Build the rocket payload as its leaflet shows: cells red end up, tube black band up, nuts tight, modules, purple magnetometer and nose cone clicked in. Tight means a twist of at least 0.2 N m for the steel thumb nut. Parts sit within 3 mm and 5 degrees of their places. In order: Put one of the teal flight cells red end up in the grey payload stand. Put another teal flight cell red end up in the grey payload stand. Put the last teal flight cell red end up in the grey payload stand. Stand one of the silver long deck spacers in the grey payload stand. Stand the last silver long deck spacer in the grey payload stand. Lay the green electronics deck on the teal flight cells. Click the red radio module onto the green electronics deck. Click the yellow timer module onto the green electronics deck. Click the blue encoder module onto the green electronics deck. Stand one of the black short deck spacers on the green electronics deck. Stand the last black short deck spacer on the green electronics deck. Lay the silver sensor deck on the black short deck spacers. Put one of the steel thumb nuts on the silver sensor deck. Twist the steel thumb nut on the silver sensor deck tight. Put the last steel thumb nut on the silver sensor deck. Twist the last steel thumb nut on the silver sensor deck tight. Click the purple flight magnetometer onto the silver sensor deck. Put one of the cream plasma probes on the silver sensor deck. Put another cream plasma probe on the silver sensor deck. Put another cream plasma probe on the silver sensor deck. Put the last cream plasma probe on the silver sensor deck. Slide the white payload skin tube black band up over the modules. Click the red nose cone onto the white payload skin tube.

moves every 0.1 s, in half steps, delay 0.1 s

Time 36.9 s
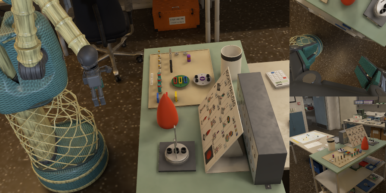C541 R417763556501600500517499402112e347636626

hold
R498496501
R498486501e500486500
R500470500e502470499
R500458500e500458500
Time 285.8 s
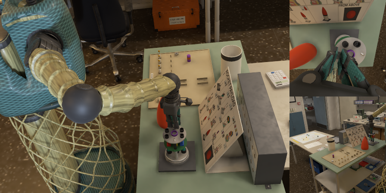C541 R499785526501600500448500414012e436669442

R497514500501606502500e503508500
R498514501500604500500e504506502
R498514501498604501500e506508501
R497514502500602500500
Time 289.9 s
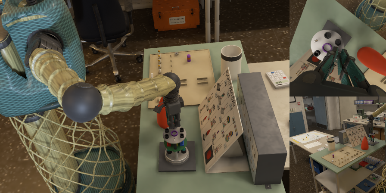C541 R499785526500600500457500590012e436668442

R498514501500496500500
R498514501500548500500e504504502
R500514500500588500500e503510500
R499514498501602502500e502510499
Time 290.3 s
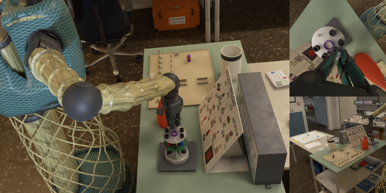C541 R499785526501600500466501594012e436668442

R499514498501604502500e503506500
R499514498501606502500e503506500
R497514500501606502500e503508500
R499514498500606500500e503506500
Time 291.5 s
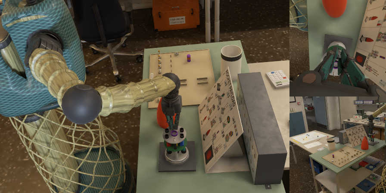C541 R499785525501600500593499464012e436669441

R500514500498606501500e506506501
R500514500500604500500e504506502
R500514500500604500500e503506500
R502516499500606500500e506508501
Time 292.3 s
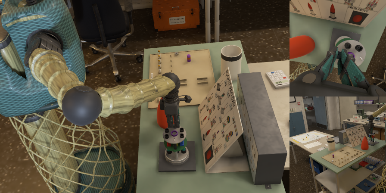C541 R499785526500600500469500405012e436670441

R500516497500606500500e503510500
R499516498500606500500e502508499
R500516500500606500500e506506501
R498516501500606500500e507506502
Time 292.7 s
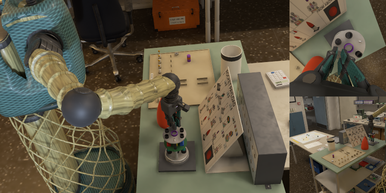C541 R499785525500600500412500453012e435671440

R498516501500604500500e503506500
R500516500500578500500
R499516498500538500500
hold
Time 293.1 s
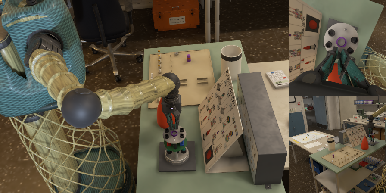C541 R499785526501600500401501512012e435672440

R499516498
R499516498501502502522
R499508498
R499498498
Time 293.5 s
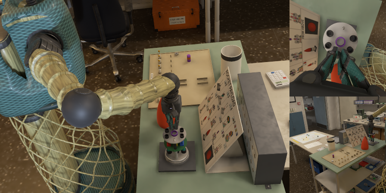C541 R499785526501600500401501514016e435672440

R502494499498476501500
R500494500500434500500e501500502
R497496502500408500500
R497498502500400500500e500500500
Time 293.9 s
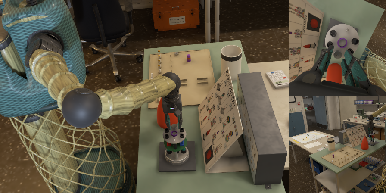C541 R499785525500600500402500483034e434671440

R501500502500398500500
R500502500500398500500e500500500
R500500500500398500500
R498498501500400500500e501500502
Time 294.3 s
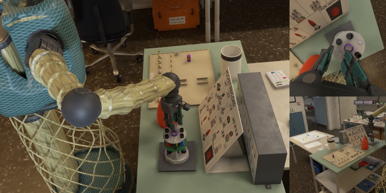C541 R499785525500600500449500414034e435671440

R500498503500400500500
R498500501500398500500e501500502
R500500500500398500500e500502500
R498500501500398500500
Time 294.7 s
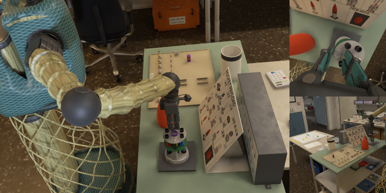C541 R499785525500600500512500401034e435670440

R498500501500398500500e501498502
R500498503500398500500
R500500503500398500500e501502502
R501500502500402500500
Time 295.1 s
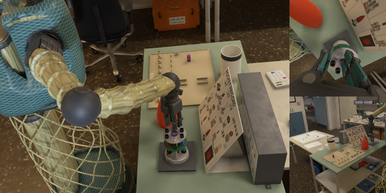C541 R499785526500600500578500437034e435670441

R500500500500408500500e500502500
R501498504500424500500
R499500518500458500500
R500500526
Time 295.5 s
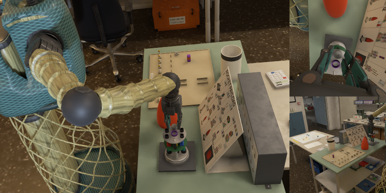C541 R499785526500600500600500493034e436669442

R499500518
R499498506500500500500
hold
hold
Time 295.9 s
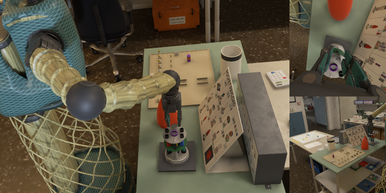C541 R499785529500600500600500496034e438668443

hold
hold
R500500503
R501500502
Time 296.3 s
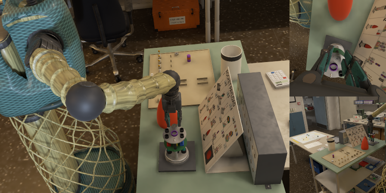C541 R499785529500600500600500495034e438668443

hold
hold
hold
hold
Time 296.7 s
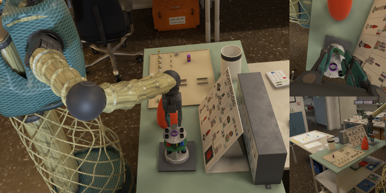C541 R499785529500600500600500495034e439668444

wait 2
R498506501
R498512501
R501512502
R501508502
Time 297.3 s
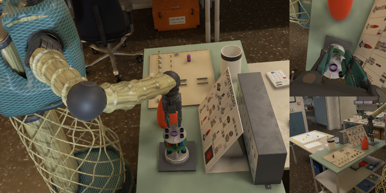C541 R499786529500600500600500495034e440668444

hold
hold
hold
hold
R498500501500500500466
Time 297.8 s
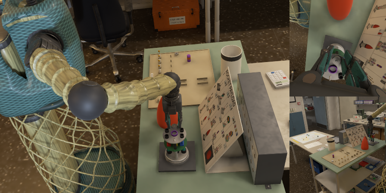C541 R499787529500600500600500495034e440668444

hold
hold
hold
hold
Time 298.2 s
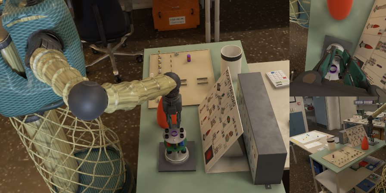C541 R499787529500600500600500495022e440668444

hold
R501498502500510500500e499506498
R501498502500520500500e500504500
R503498500500524500500
R503498500500524500500
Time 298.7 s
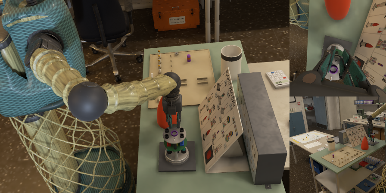C541 R499787529500600501599500487023e440668444

R498498501500496500500
hold
hold
hold
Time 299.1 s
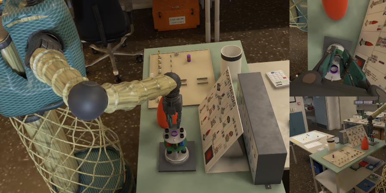C541 R500787529500600501599500486022e440668444

hold
R500498503500498500510
R500498503500498500509
hold
R498500501
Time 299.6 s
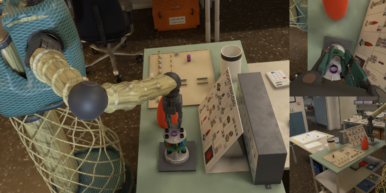C541 R499787529500600501599500487032e440668444

hold
hold
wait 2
R500484500
R500468503e485496491
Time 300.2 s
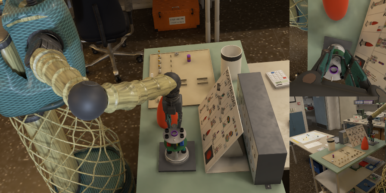C541 R499786529500600501599500487032e439668444

R499450508e484492492
R499440518500502500500e490480500
R503448549e521464527
R505460580498504501500e555454553
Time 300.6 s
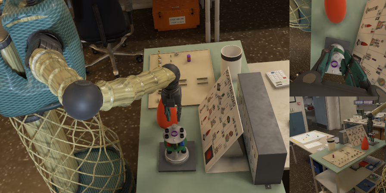C541 R500775534500600501599500486032e439663445

R507476602498506501500e577450574
R506488610500506500500e583454585
R504498612500506500500e584464589
R504502609500506500500e580474592
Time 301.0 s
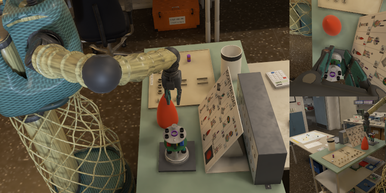C541 R501772557500600500598500482032e456654463

R506506610502506499500e574480594
R506510610502506499500e571484597
R506512610503506500500e567490597
R506512610503506500500e562494601
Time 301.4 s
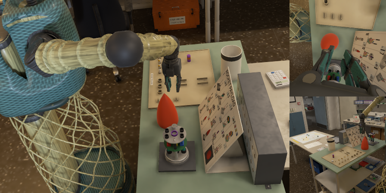C541 R502774580500600500597500478032e472650485

R506516610502506499500e558500602
R506518607502506499500e552506601
R507518609502506499500e548508602
R507518609502508499500e544512603
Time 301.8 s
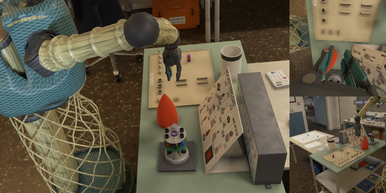C541 R503777604500600500596500473032e484650508

R506520610502508499500e539516604
R506520610502506499500e535518602
R506522607502506499500e529522602
R508524606502508499500e525524600
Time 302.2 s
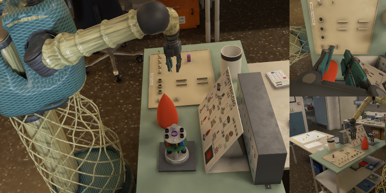C541 R504783630500600500595500468032e492654530

R508526606502508499500e521528601
R507524609502506499500e517530599
R506526607502506499500e513534597
R506528607502506499500e509536598
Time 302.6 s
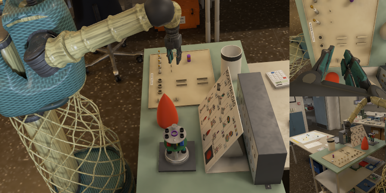C541 R505787651500600500593500463032e496661552

R508528606502508499500e504536599
R508530606502508499500e502542596
R508532606502506499500e498546594
R509532605502506499500e494548592
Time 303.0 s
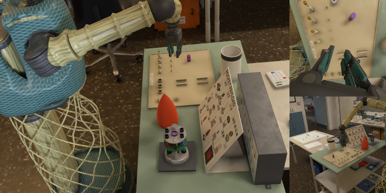C541 R506794674499600500591501459032e496670574

R508534603502506499500e489552593
R508536603502506499500e485554591
R508538603500506497500e480556590
R508538603500506497500e475562591
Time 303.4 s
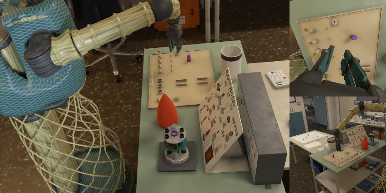C541 R508801696499600500589501455032e493682594

R507544602502506499500e470566590
R507548596503506498500e467570587
R507548583502504496500e465568579
R505546565
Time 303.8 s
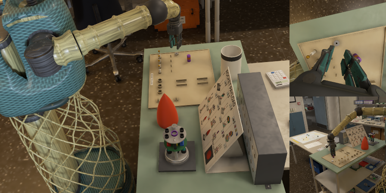C541 R508811717499600500587501451032e486697613

R505538539500502497500
R506526518
R505516506502502499500
R503510500
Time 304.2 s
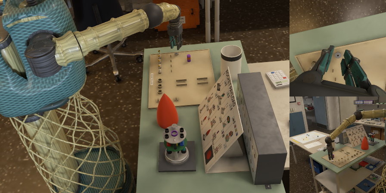C541 R509817723499600500587500450032e482704619

hold
hold
hold
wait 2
R500500497
